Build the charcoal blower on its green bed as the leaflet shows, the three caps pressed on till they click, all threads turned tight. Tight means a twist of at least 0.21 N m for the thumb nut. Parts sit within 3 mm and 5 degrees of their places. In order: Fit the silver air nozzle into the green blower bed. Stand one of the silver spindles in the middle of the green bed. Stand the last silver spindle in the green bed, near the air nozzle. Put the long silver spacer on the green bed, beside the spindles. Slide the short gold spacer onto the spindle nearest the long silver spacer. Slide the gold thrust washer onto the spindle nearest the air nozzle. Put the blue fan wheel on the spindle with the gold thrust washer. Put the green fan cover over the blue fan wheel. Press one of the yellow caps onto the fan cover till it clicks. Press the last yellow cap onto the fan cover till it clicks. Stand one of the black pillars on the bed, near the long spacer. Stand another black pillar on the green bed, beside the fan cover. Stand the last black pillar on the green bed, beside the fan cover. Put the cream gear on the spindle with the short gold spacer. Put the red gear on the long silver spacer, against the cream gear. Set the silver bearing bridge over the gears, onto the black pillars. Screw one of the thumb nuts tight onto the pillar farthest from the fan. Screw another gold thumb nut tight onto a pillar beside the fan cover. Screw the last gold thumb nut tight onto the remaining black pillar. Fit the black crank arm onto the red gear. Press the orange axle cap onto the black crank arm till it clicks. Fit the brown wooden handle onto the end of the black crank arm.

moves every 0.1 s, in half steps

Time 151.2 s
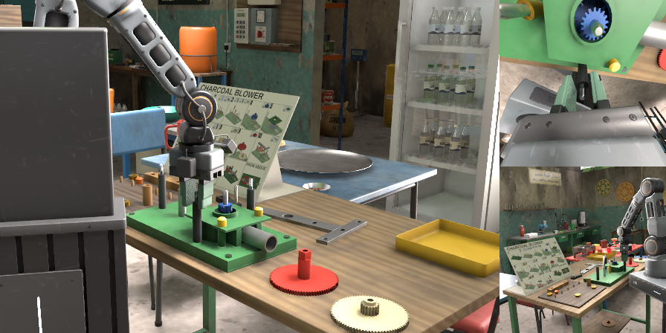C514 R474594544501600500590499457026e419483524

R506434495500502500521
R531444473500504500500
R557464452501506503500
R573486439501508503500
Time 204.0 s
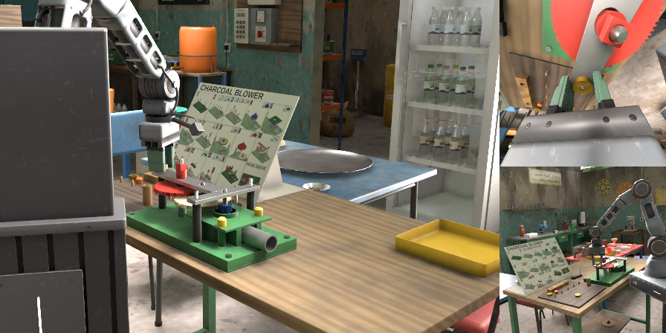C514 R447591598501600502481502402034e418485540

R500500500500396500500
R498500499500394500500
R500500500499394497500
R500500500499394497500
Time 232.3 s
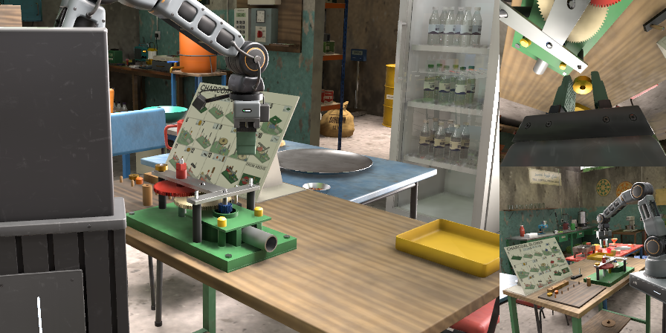C514 R498576571501600501489499599029e432487533

R515538493
R502522501
hold
R500502500
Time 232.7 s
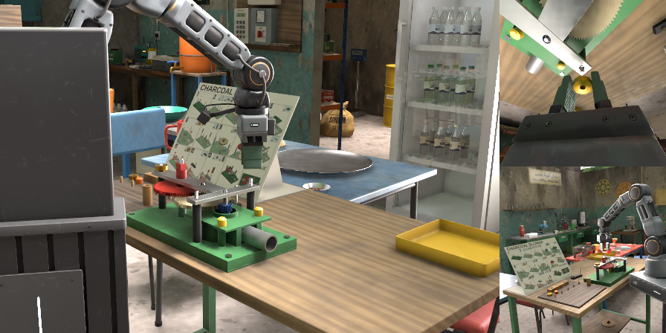C514 R500581570502600501486500599029e435488535

hold
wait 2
R500504500499498502500
R498510499
R498520499
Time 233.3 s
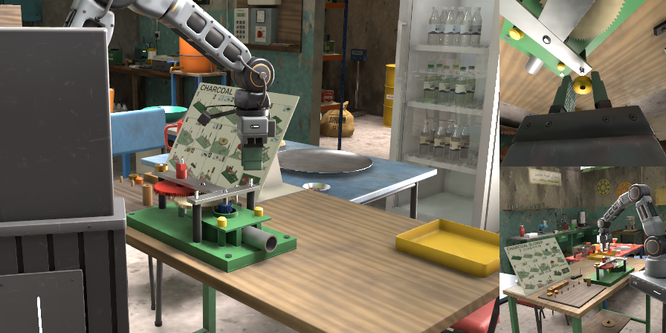C514 R500583570501600500485500599029e436488535

R500526500
R500524500
R500520500
R500518500
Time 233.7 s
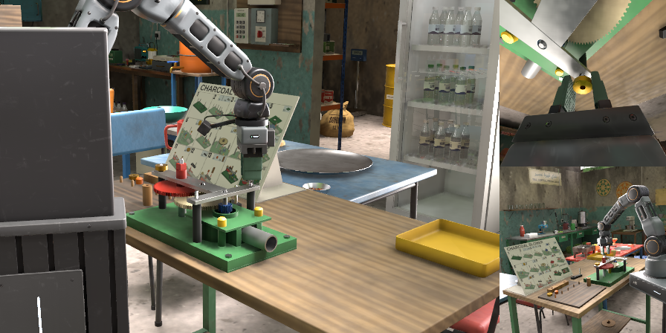C514 R500588570501600500485500599029e438489536

R500518500
R500512500
hold
hold
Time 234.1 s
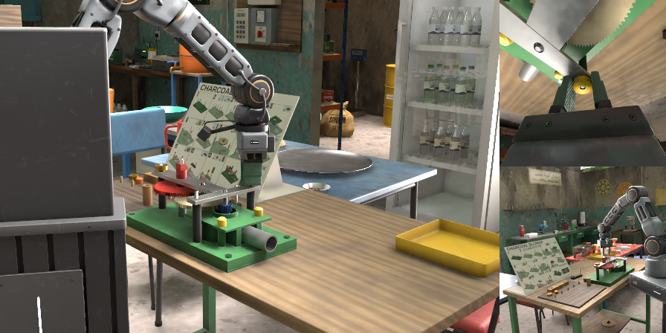C514 R500590570501600500485500599029e439490537

R500502500500546500492
R500502500500590500500
R500502500500604500500
R500502500500606500500
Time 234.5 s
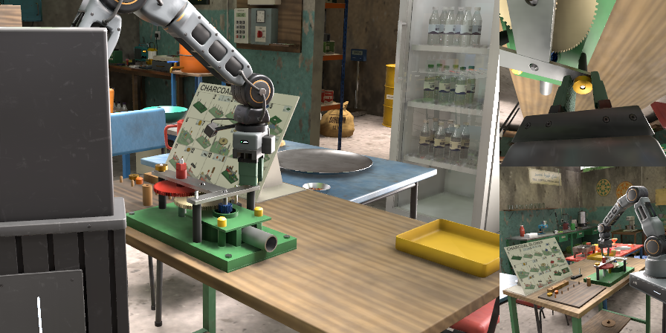C514 R500590570501600500538499593029e439490537

R500502500500606500500
R500502500500606500500
R500502500500606500500
R500502500500606500500
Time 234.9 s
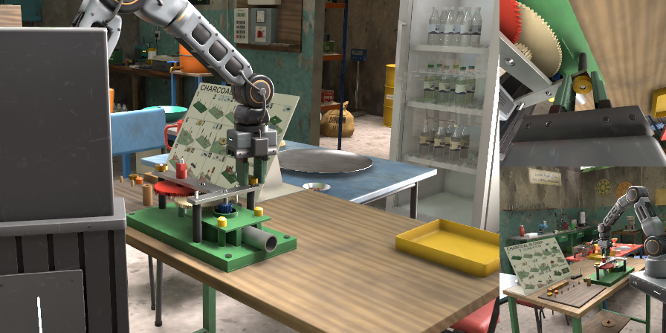C514 R500590570501600500593499537029e439490537

R500502500500606500500
R500502500500606500500
R500502500500606500500
R500502500500606500500
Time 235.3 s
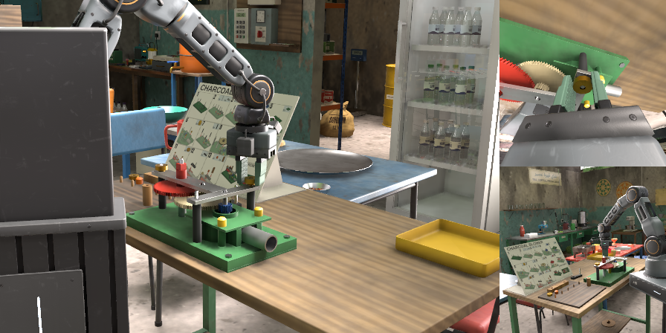C514 R500590570501600500591499458029e439490537

R500502500500608500500
R500502500500608500500
R500502500500606500500
R500502500500606500500
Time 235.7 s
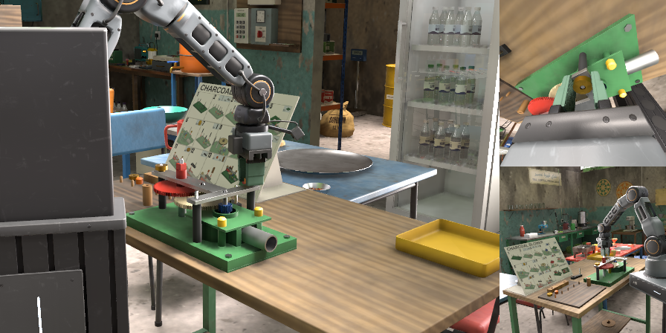C514 R500590570501600500532500405029e439490537

R500502500500606500500
R500502500500606500500
R500502500500606500500
R500502500500606500500
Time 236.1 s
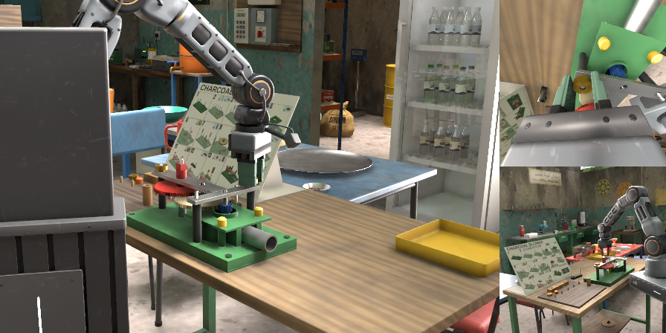C514 R500590570501600501454501411029e439490537

R500502500500606500500
R500502500500606500500
R500502500500606500500
R500502500500606500500
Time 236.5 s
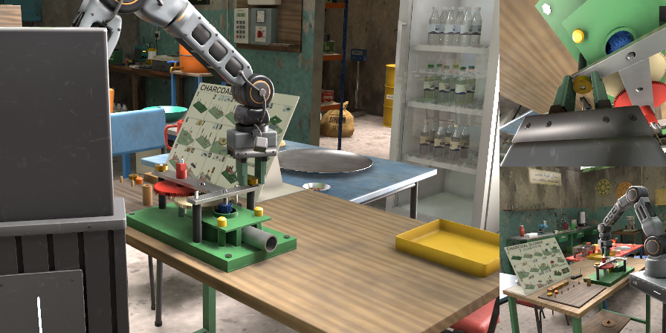C514 R500590570501600501404501472029e439490537

R500502500500608500500
R500502500500608500500
R500502500500606500500
R500502500500598500500
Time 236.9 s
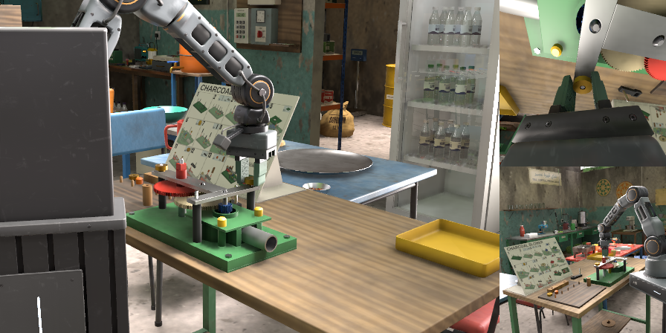C514 R500590570501600501414501551029e439490537

R500502500500560500500
R500502500500522500500
hold
hold
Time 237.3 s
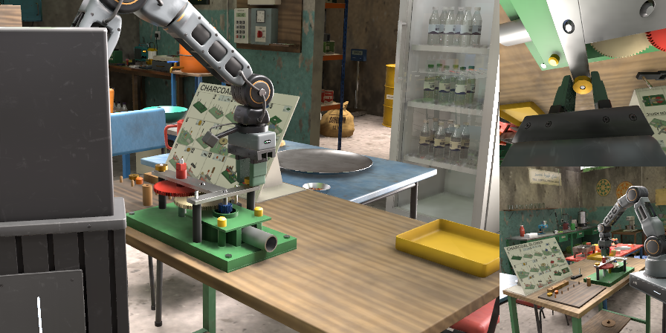C514 R500591570501600500431501572029e439490537

R500502500500500500510
R500502500500500500505
hold
hold
R500500500500492500500
